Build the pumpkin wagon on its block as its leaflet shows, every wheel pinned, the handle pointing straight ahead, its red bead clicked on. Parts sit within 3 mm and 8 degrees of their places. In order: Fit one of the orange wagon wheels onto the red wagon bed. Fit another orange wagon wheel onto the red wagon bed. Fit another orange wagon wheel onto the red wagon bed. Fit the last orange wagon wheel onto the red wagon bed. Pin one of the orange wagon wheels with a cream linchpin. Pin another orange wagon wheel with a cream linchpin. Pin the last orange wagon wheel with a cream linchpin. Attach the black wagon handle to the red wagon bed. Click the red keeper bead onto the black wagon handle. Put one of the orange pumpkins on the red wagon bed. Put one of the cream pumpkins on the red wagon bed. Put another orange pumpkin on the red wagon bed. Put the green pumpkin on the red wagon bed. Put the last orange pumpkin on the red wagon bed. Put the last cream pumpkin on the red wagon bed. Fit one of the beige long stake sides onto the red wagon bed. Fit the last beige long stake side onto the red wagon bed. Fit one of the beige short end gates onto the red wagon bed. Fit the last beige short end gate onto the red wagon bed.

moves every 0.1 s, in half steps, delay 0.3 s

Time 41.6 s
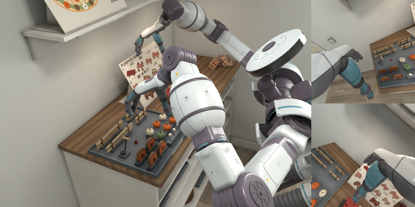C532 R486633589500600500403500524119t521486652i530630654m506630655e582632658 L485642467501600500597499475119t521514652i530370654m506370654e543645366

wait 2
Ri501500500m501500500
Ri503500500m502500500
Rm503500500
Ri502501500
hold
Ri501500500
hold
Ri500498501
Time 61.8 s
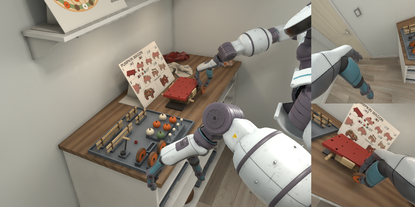C532 R559700624494600503412493547009t521542653i533571655m509571654e697626636 L505657396500600500600500508119t521514652i530370654m506370654e600632309

hold
R500500500499500502500t501513496i499492497m499494497
R506496501503500511500t500504499i500497499m500498499
R512490499508500520500t500499500i500501500m500501500
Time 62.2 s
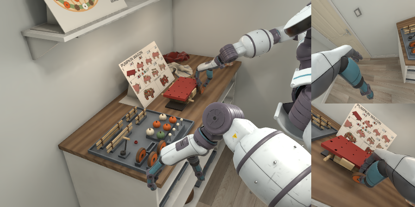C532 R559701624490599506412488547009t521542653i533571655m509571654e698627635 L505657396500600500600500508119t521514652i530370654m506370654e600632309

R513486496510500521500
R512482495509498518500t500501500
R513480493510488512500t500501500
R514478494512476506500t500498500i500505500m500504500
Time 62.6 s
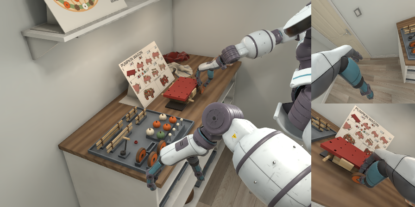C532 R559700624483598508414481547011t521540653i534571655m509572655e702627634 L505657397500600500600500507119t521514652i530370654m506370654e600632309

R512484495513464500500t500494500i500508500m500507500
R505494498513456496500m500507500
R500500500513452493500
R499500502513450493500t500499500
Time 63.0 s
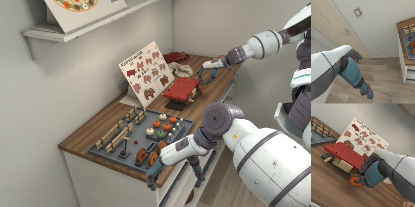C532 R562695623473595514412470537012t521540653i533573655m509573654e710626631 L505657396500600500600500508119t521514652i530370654m506370654e600632309

R499500502511452492500
R499500502511454492500
R497500501510456494500
R499500502512456495500
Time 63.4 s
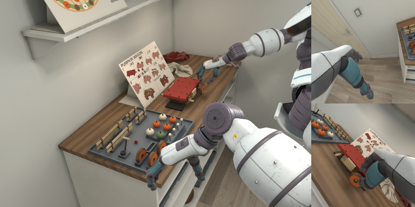C532 R562695623472595515404472503024t521535653i533580655m509580654e714626630 L505657396500600500600500508119t521514652i530370654m506370654e600632309

R499500502513454493500
R500500500513452491500
R498500499513450491500
R498500499513448491500e461492516
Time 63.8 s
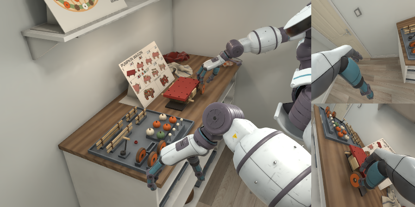C532 R562695623472595515407477470025t521535653i533580655m509580654e712625631 L505657396500600500600500508119t521514652i530370654m506370654e600632309

R498500499515436488500
R498498499521422486500
R508508493520426488500
R525524486514446489500
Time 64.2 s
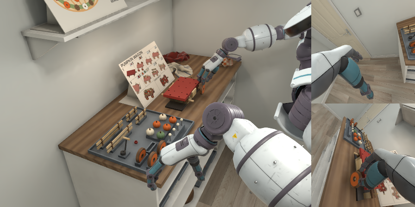C532 R562695623472595515423487438025t521535653i533580655m509580654e707625633 L505657396500600500600500508119t521514652i530370654m506370654e600632309

R532540485509464491500
R521552490508470493500
R504552497507478495500
R492542503
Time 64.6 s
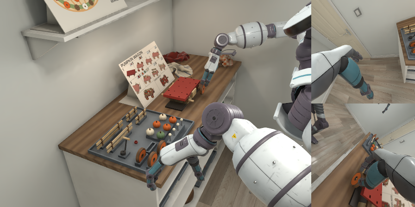C532 R564697622471595514461502408025t521535653i533580655m509580654e697625636 L504657397500600500600500508119t521514652i530370654m506370654e600632309

R491528504
hold
R502502501500498500500
hold
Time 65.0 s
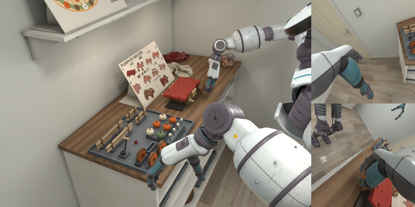C532 R566707621472595514476507403025t521535653i533580655m509580654e693627637 L505657396500600500600500508119t521514652i530370654m506370654e600632309

hold
hold
R493500505499502497500e487494503
R487500512e482492504
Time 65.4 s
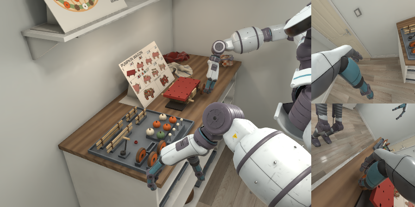C532 R566708621472595514477507403025t521535653i533580655m509580654e692627637 L505657396500600500600500508119t521514652i530370654m506370654e600632309

R483498511
R482500509
R482500509t500501500
R485502508
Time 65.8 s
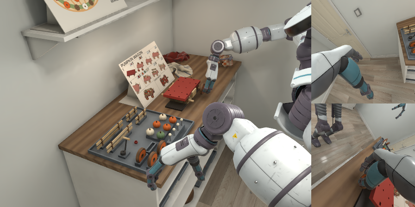C532 R565708622473595514476507403025t521535653i533580655m509580654e690626638 L505657396500600500600500508119t521514652i530370654m506370654e600632309

R490500506
hold
hold
hold
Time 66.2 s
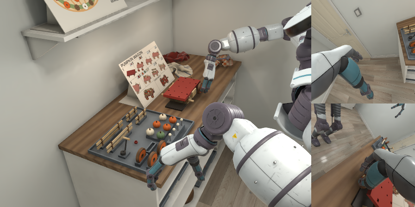C532 R561708624473595514476507403024t521536653i533580655m509580654e686627638 L505657396500600500600500508119t521514652i530370654m506370654e600632309

R506484492
R511468483
R510452463500502500500
R503444441499506497500
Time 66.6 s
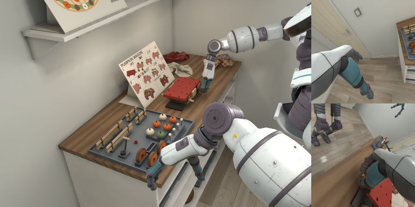C532 R561708624473595514476507403024t521536653i533580655m509580654e686627638 L505657396500600500600500508119t521514652i530370654m506370654e600632309

R496442419497516496500
R490446405497526496500e503482499
R487450399497534496500e497482501
R484452395496538495500e489478503
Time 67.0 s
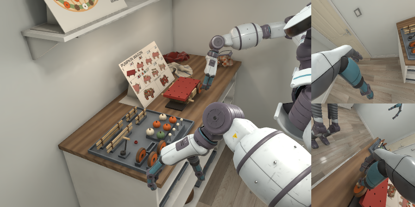C532 R563698615474596515473507404024t521536653i533580655m509580654e689625638 L505657396500600500600500508119t521514652i530370654m506370654e600632309

R482456394493538496500
R477454396493538496500
R474460397493538496500
R468460396494538499500
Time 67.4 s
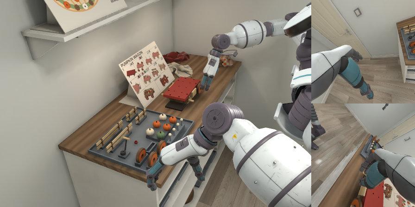C532 R560687594482597519450507414024t521536653i533580655m509580654e688621638 L505657396500600500600500508119t521514652i530370654m506370654e600632309

R465462397494538499500e417472505
R462464398492538498500e403464500
R457464399492538498500e390466495 Le502500501
R453466399491540500500e379470490
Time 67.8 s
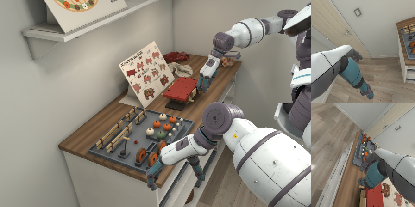C532 R555679572489598519428506431024t521536653i533580655m509580654e677617639 L505657397500600500600500508119t521514652i530370654m506370654e600632309

R452474401492540498500e370474483
R447464401493538501500e364464471
R442472403493538501500e358470461
R439476404493538501500e358472452
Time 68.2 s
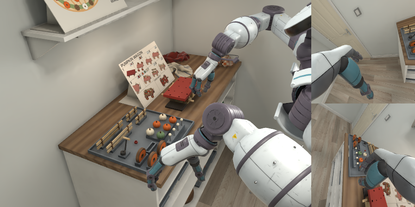C532 R546672552497599516411504454024t521536653i533580655m509580654e654610639 L505657396500600500600500508119t521514652i530370654m506370654e600632309

R435480406495538502500e359470442
R431486411495538502500e361478429
R428492412495538502500e369484426
R426498415494538504500e376488417
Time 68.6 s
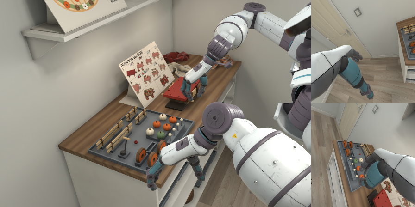C532 R534666531501599511402503480024t521536653i533580655m509580654e625604631 L505657396500600500600500508119t521514652i530370654m506370654e600632310

R424508421494540504500e384498414
R419516425494540504500e392504409
R419538434494538504500e403518412
R422548442495536504500
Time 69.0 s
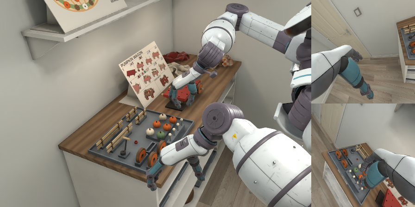C532 R519665513502600507400502508024t521536653i533580655m509580654e597600615 L505657396500600500600500508119t521514652i530370654m506370654e600632310

R430568453497536505500
R442586464497532505500
R460592477498522504500e458556454
R476588490499512502500e474550471
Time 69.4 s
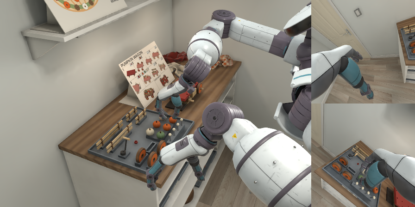C532 R502672499502600502406501535024t521536653i533580655m509580654e576602597 L505657396500600500600500508119t521514652i530370654m506370654e600632309

R487570498e489538490
R496550503e496528498
R499522502
hold
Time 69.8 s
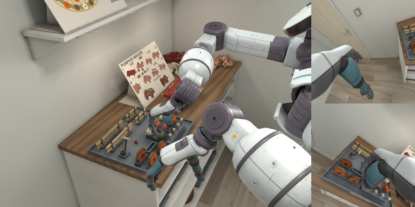C532 R495690495501600500412500548024t521536653i533580655m509580654e566614586 L505657396500600500600500508119t521514652i530370654m506370654e600632309

hold
hold
R497518501499500502500
R494536504t500501500i500497499m500498500
R496544503t500505500i500493499m500495500
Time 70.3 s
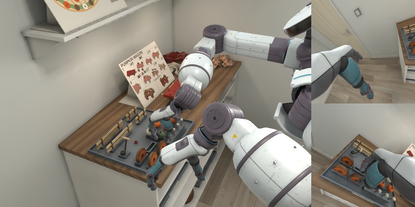C532 R494695495500600500412500548024t521536653i533580655m509580654e565618585 L505657396500600500600500508119t521514652i530370654m506370654e600632309

R497536501i500494500e497516496
R500522500t500504500i500496500m500495500
Rt500504500i500495500m500495500
Rt500504500i500495500m500495500
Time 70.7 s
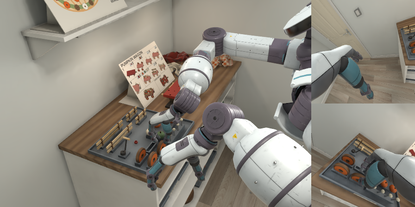C532 R493700495500600500412500548019t521538653i533577654m509578654e565622585 L505657396500600500600500508119t521514652i530370654m506370654e600632309

Rt500503499i500499499m500499499
Rt501510497i499497498m500497498
Rt502517494i499493497m500494496
R500498500t502518494i498491497m499492496
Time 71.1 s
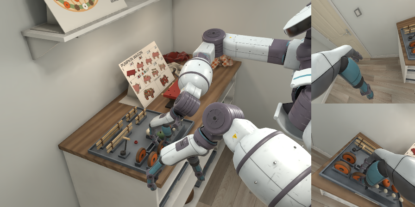C532 R493703495499600500412499548011t521541654i534572655m509572655e565622585 L505657396500600500600500508119t521514652i530370654m506370654e600632309

R500482500m499491496
R500462500i498490497
R502440501
R504430506e506456505
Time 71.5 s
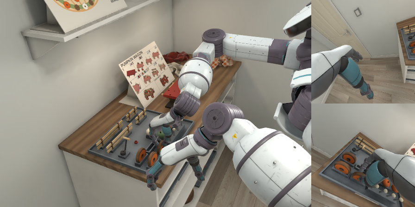C532 R493703495499600500412499548009t522543653i534572654m509573654e565622585 L505657396500600500600500508119t521514652i530370654m506370654e600632309

R511426519e517450520
R521432538e529456535
R535446563e550466561
R548460583e562476572
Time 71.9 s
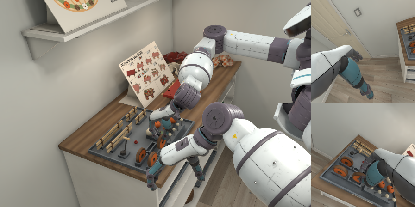C532 R494692496499600500412499548009t522543653i533572655m509572654e566617586 L505657396500600500600500508119t521514652i530370654m506370654e600632309

R554474593e574484583
R557488594e580492581
R556496596e587496580
R556500596e591498576
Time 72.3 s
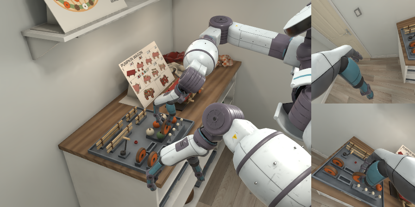C532 R500680507499600500412499548009t522543653i533572655m509572654e575609598 L505657396500600500600500508119t521514652i530370654m506370654e600632309

R556506596e597504574
R556510596e601506570
R556512596e606510565
R556514596500498500500e613508560
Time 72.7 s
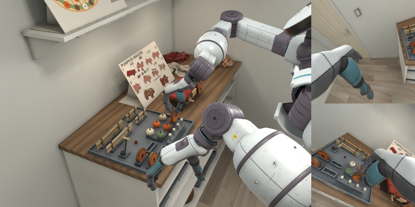C532 R512679527499600500412499548009t522543653i533572655m509572654e594608615 L505657396500600500600500508119t521514652i530370654m506370654e600632309

R557516594e615510552
R557516594e619514548
R557520594499500497500e620520541
R556522596e619520531
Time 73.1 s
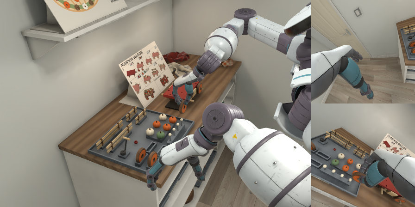C532 R524681547499600500412499547009t522543653i533572655m509572654e616610628 L505657396500600500600500507119t521514652i530370654m506370654e600632309

R555522595e621516526
R553526590e616518519
R549528581e604520513
R539528565e582518506
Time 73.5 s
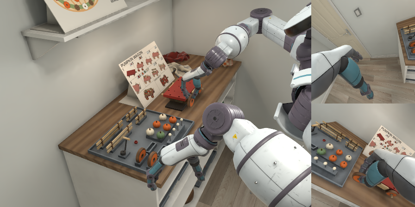C532 R536685567500600499412500547009t522543653i533572655m509572654e641613637 L505657396500600500600500507119t521514652i530370654m506370654e600632309

R523536543m499492497e548516502
R505542525
R496546512
R493534505
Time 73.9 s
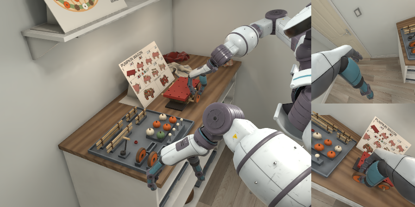C532 R546691584500600499412500547009t522543653i533572655m509572654e663617640 L505657397500600500600500507119t521514652i530370654m506370654e600633310

R497522501
R500508500
hold
hold
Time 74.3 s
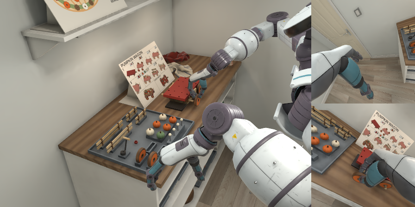C532 R546699587500600499412500547009t521543653i533572655m508572654e664621640 L505657396500600500600500508119t521514652i530370654m506370654e600632309

R490502502501500503500
R483504503503502504500
R484504505
R486500506
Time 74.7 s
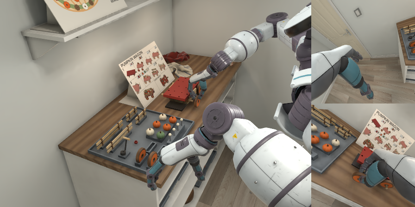C532 R546700587500600499412500547009t521543653i533572655m508572654e664621640 L505657396500600500600500508119t521514652i530370654m506370654e600632310

R490500506503500504500
R490500506504500509500
R493500505507500513500
R493500505506500514500
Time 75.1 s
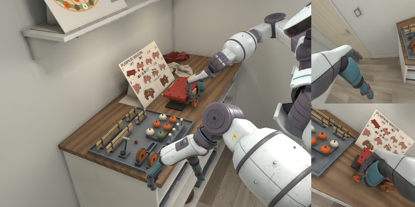C532 R543701589498600500412498548009t521543653i533572655m508572654e662622640 L505657396500600500600500508119t521514652i530370654m506370654e600632309

R495500502504500509500
R497500501503500504500
hold
hold
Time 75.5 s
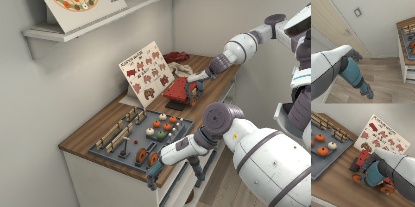C532 R541701590490599504412490547009t521543653i533572655m508572654e663624640 L505657396500600500600500508119t521514652i530370654m506370654e600632309

R505496498504500509500t500513496i499492497m500495497e508502497
R508492497510502516500t500504499i500497499m500498499
R511486497512502520500t500499500i500501500m499500500
R511486497511498517500m500499500
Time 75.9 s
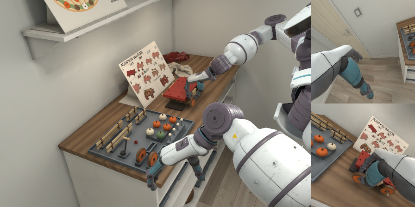C532 R540701590489599505413488547009t521543653i533572655m508572654e663624640 L505657396500600500600500508119t521514652i530370654m506370654e600632310

R513476493512488513500m500500499
R515476492512474506500t500498500i500504500m500503500
R512484495517450497500t500494500i500507500m500507500e557476498
R505496498521428490500m501507500
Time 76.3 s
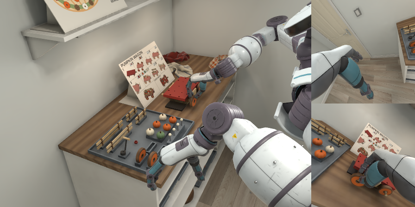C532 R542698590477597512415474546010t521542653i534573655m508572654e667626640 L505657396500600500600500508119t521514652i530370654m506370654e600632309

R502500501520424488500i500504500m501505500
R499500502517430489500
R497500501514436489500e508458497
R497500501513442491500
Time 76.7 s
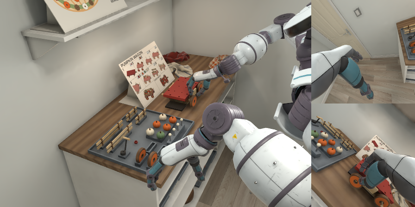C532 R544695588473595516405471512021t521537653i533579655m509578654e677623639 L505657396500600500600500507119t521514652i530370654m506370654e600632309

R497498501511452492500
R500500500509458491500
R500498500511460492500e471440496 Le500502500
R499498502510462494500
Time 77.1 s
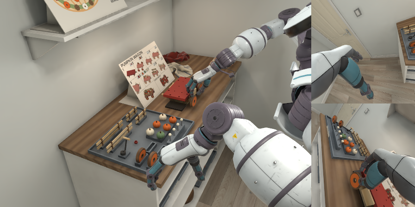C532 R544695588472595516409479464024t521536653i533580655m509580654e680615639 L505657396500600500600500508119t521514652i530370654m506370654e600632310

R497498501511460492500e470476498
R497502501512458490500e476512503
R500502500512456490500e481532506
R500502500511456492500e481538506 Le500502500
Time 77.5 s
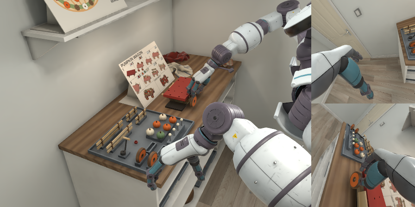C532 R544694588472595515423487438024t521536653i533580655m509581654e676605638 L505656396500600500600500508119t521514652i530370654m506370654e600632310

R503504499511456492500
R518512491510462494500
R533530483508468493500
R527548487507472495500
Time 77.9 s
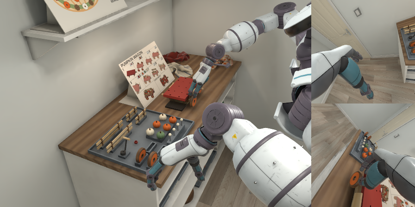C532 R544695588472595515445498416024t521536653i533580655m509581654e672609639 L505657397500600500600500507119t521514652i530370654m506370654e600632310

R509554496507474495500
R495548504505484496500
R491534504
R495518502
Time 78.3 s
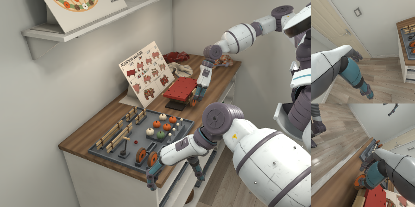C532 R549700586472595515468505405024t521536653i533580655m509581654e669613640 L505657396500600500600500508119t521514652i530370654m506370654e600632310

R499504502502500501500
R502500501
R500500500500500500500
hold
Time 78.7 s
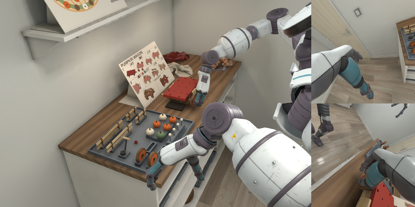C532 R547708587473595514475508403024t521536653i533580655m509581654e665616640 L505657397500600500600500508119t521514652i530370654m506370654e600632310

hold
R495498506
R492498512498498499500e489494499
R486498513e485494499
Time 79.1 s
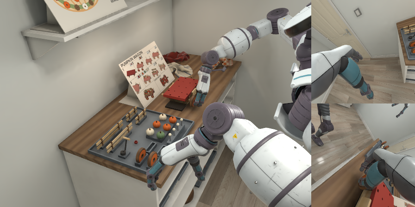C532 R547708587473595515475508403024t521536653i533580655m509581654e665616640 L505657396500600500600500508119t521514652i530370654m506370654e600632309

R483500511
R481502511501500498500
R485500508
R490500506
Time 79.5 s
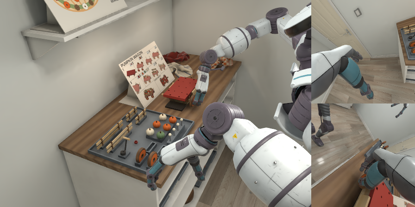C532 R546708589473595514476507403024t521536653i533580655m509581654e663615640 L505657396500600500600500508119t521514652i530370654m506370654e600632310

hold
hold
Rt500499501
R501496498
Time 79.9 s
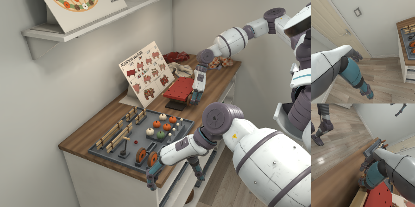C532 R543708590474595514476508403024t521536653i533580655m509581654e660615640 L505657396500600500600500508119t521514652i530370654m506370654e600632309

R505484494
R510472485
R510464467500504500500
R504464448500508500500e495474497
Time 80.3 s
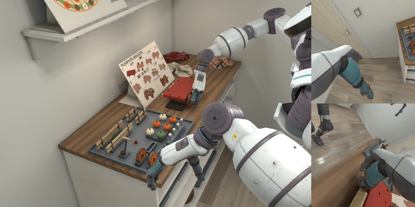C532 R543707590474595514476508403025t521535654i533580655m509581654e660615640 L505657396500600500600500508119t521514652i530370654m506370654e600632310

R496470428498518499500e478466495
R491476417497528496500e467460494
R487484410496534495500e450458492
R482484412496536495500e441452488
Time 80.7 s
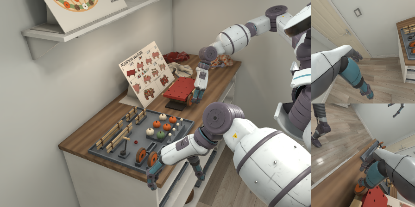C532 R544700582474595515472508404025t521535654i533580655m509581654e662612639 L505656397500600500600500508119t521514652i530370654m506370654e600632309

R480492416494536495500e435470487 Le500500500
R477492418493536496500e436498490
R472492418494538499500e431512490
R469496419494538499500 Le503498499
